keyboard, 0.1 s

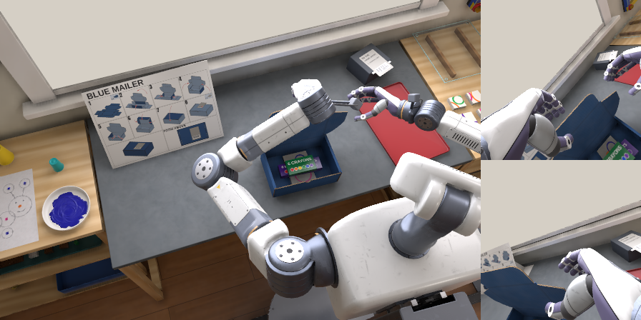R 363 1111 758, -88 47 -10, -12 -2 99, 67, tips 15 6 124, 21 87 125, 4 88 125, -13 88 122, -27 90 109. L 195 1006 690, 0 100 10, -2 10 -99, 41, tips 15 -19 124, 21 -75 125, 4 -75 125, -12 -75 122, -27 -77 110. Base. Camera 1349, 0 89 46, 100 0 0

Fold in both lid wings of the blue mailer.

L> d11 w5
